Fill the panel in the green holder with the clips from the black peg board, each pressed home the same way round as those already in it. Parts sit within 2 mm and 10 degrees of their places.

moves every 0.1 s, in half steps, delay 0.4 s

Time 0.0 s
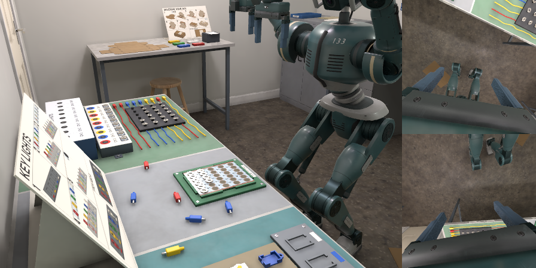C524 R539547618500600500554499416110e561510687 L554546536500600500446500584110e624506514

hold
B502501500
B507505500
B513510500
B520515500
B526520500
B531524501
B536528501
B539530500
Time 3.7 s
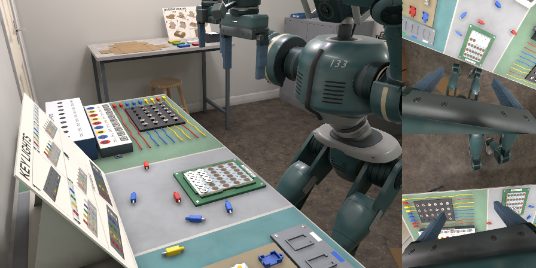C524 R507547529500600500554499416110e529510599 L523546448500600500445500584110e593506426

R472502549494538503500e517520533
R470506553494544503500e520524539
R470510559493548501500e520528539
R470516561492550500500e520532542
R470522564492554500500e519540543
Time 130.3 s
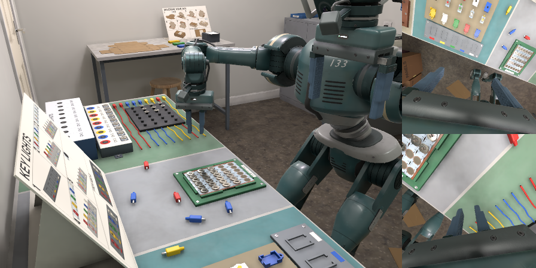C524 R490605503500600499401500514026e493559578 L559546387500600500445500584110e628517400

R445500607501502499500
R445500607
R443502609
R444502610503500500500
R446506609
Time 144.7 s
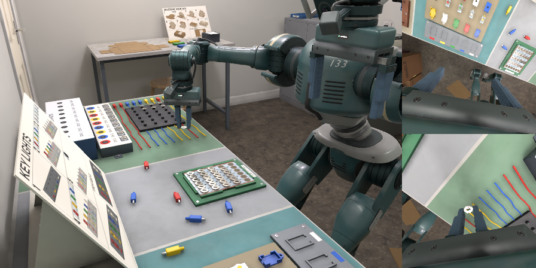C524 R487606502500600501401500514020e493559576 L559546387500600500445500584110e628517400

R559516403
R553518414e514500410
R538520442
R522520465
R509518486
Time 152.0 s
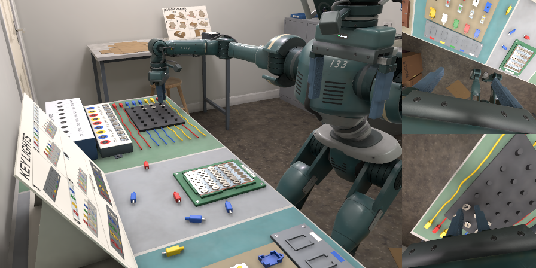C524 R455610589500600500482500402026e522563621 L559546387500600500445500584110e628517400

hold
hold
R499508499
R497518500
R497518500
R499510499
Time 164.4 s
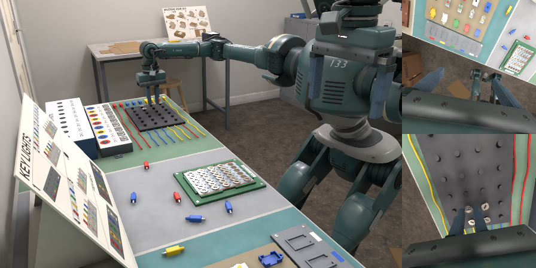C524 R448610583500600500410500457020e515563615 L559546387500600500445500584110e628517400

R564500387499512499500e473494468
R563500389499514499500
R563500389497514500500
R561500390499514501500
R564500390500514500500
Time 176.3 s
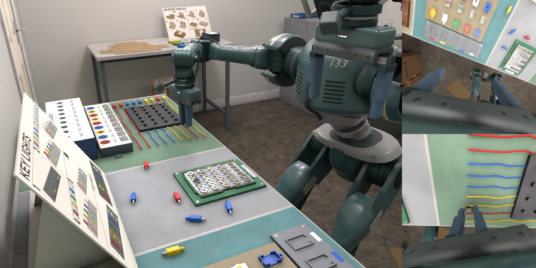C524 R488605508500600500432500573020e495558582 L559546387500600500445500584110e628517400

R567502399500466500500e502490391
R568506397500466500500e510498386
R568512400497466500500
R562518408497466500500
R553522420500468500500
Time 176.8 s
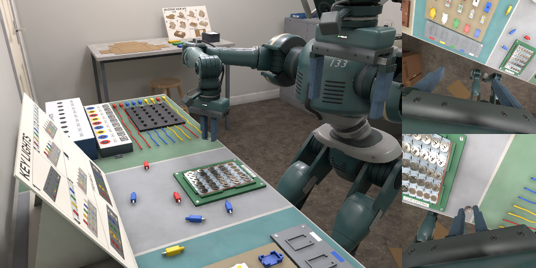C524 R507606479500600501411500546020e491556552 L559546387500600500445500584110e628517400

R537520443500474500500
R522520465499482499500
R509518486497492500500
R502516496
R499512501500500500500
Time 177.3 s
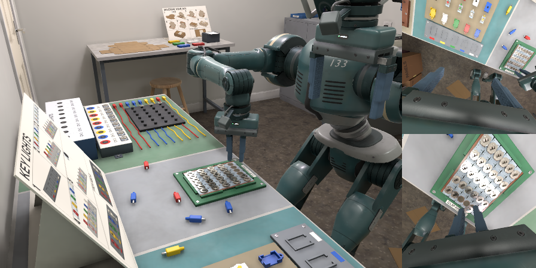C524 R522610457500600501402500519020e496557529 L559546387500600500445500584110e628517400

R499510501
hold
hold
hold
R500504500
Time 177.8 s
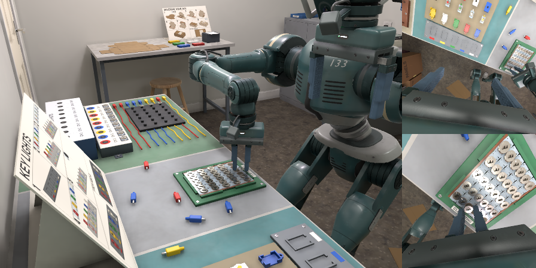C524 R524614454500600500401500514020e498560525 L559546387500600500445500584110e628517400

R500508500
R500510500
R500508500
hold
R500504500500502500510
R500504500500502500504
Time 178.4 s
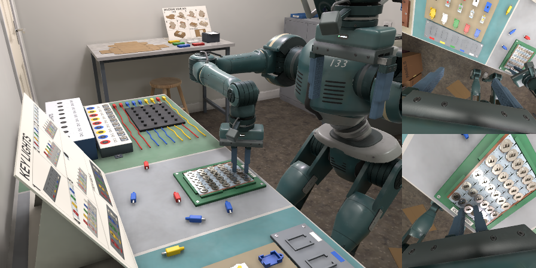C524 R524616454500600500401500514020e498561525 L559546387500600500445500584110e628517400

R500504500500500500500
hold
hold
R500496500
R500490500
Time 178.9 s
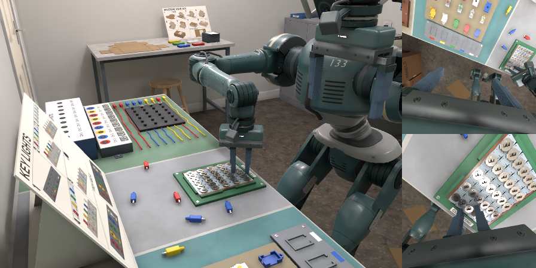C524 R524616454500600500401500514024e498561525 L559546387500600500445500584110e628517400

R500490500
hold
R500498500
R499498499500500500487
hold
R500500500
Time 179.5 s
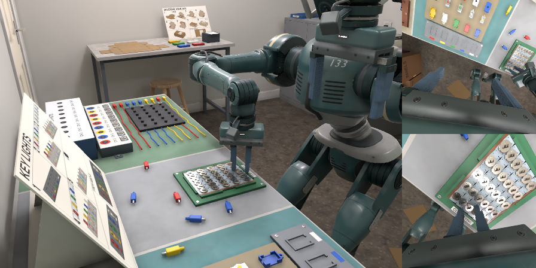C524 R524614454500600500401500514024e498560525 L559546387500600500445500584110e628517400

hold
R500504500
R500510500
R500518500
R500524500
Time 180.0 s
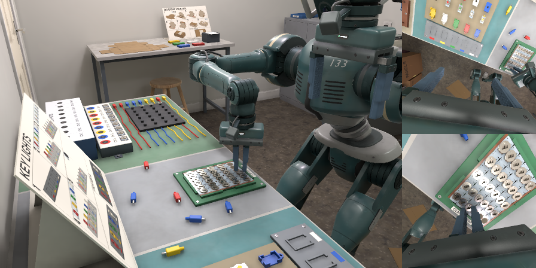C524 R524614454500600500401500514011e498560525 L559546387500600500445500584110e628517400

R500528500
hold
hold
R500506500
R498484504503498500515
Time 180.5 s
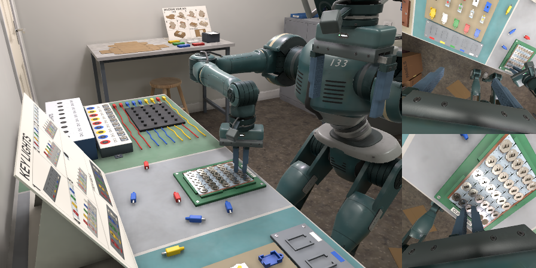C524 R524615454500600499401500514011e498561525 L560546387500600500445500584110e628517400

R492470515500494500500
R483464535500488500500
R468468563500480500500
R455472586500472500500
R446480606501468499500
R442486613501466499500
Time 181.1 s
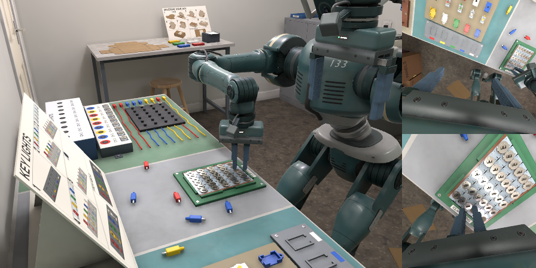C524 R523611457500600500401500511025e497558529 L559546387500600500445500584110e628517400

R441492616503464500500
R441498619503464500500
R440500617501466499500
R440502617501466499500
R441502616503466500500
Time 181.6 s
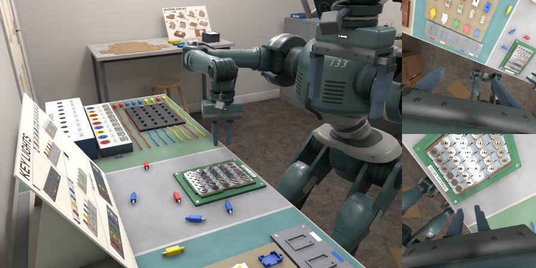C524 R509605483500600499402500483026e491558559 L559546387500600500445500584110e628517400

R441500616501466501500e544502605
R441500616500464500500e552500602
R441500616501464499500
R440500617503464500500
R440500617503466500500
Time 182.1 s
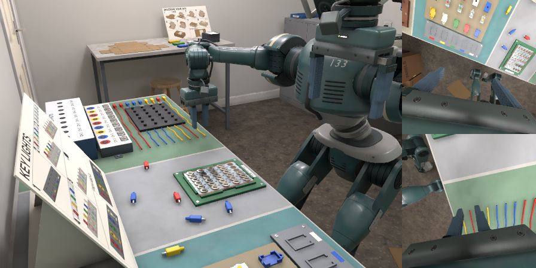C524 R494605512500600500411500454026e496560587 L559546387500600500445500584110e628517400

R441500616501466499500
R443500614500464500500
R441500616501464501500
R441502619503464500500
R441506616501464499500
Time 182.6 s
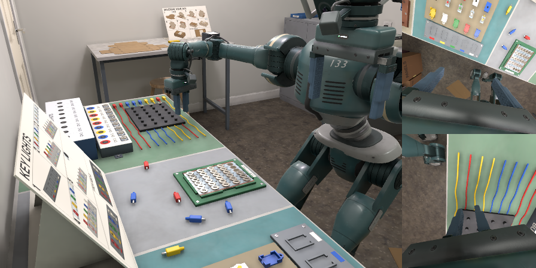C524 R476605548500600500433500425026e514562614 L559546387500600500445500584110e628517400

R443510612500464500500
R446514606501466501500
R452516592501468501500
R466518563501474501500
R479518536501480501500
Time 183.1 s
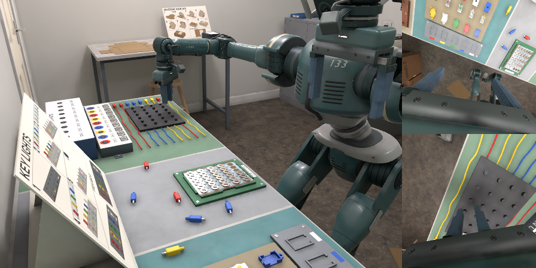C524 R461606577501600499459500409026e521563620 L559546387500600500445500584110e628517400

R490514515
R496512501
hold
hold
R500500500
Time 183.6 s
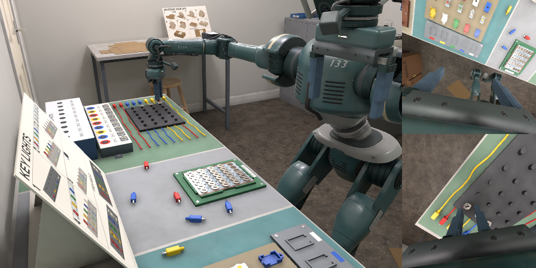C524 R450610599500600500485500401026e522563620 L559546387500600500445500584110e628517400

hold
R500502500
R500512500500498500500
R501520501
R500518500
R500512500
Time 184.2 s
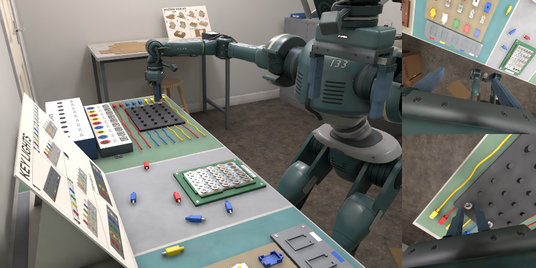C524 R450612599500600500485500401026e522563620 L559546387500600500445500584110e628517400

hold
R500502500500500500474
hold
hold
hold
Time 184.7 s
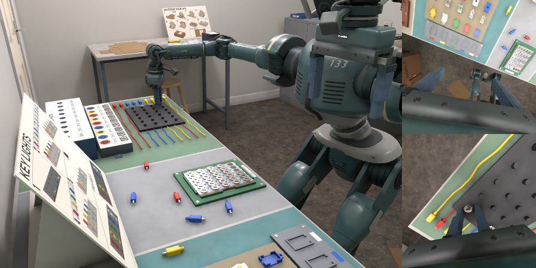C524 R450616599500600500486500401026e522563621 L559546387500600500445500584110e628517400

hold
R500492500
R502480496
R508472485500506500500
R517470468500512500500
R530470441500522500500
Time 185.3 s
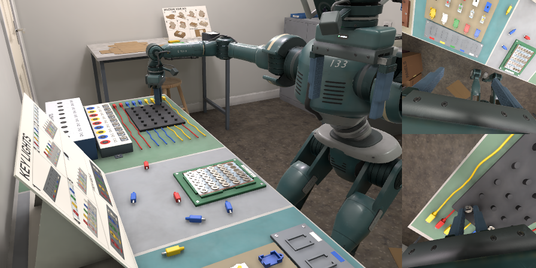C524 R450616599500600500486500401020e522563621 L559546387500600500445500584110e628517400

R542472416500530500500
R551480397500532500500
R556486387499534499500
R556494387499534499500
R557498386497534500500
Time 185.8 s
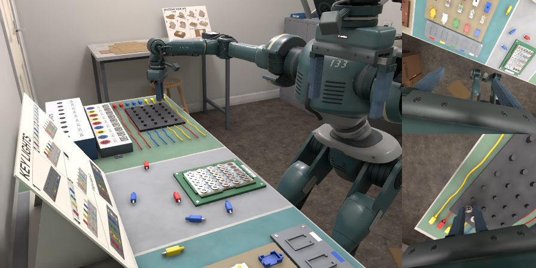C524 R455608589499600500474500404020e522563621 L559546387500600500445500584110e628517400

R559500384497536500500e466492469 Le499500499
R557500386499536499500
R557498386500536500500
R557502386500536500500
R556502387497536500500
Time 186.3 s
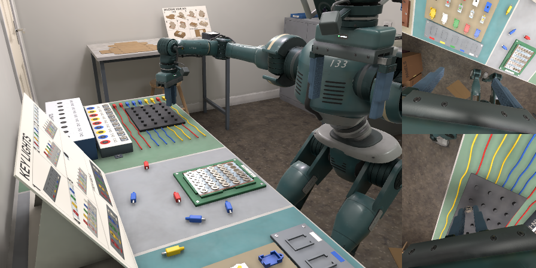C524 R471605559500600500444500417020e516562615 L559546387500600500445500584110e628517400

R557500386497536500500
R556500387499534501500e450488412
R557500388499534501500e455488400
R558500387497536500500e462486393
R557500388499536499500e469492386
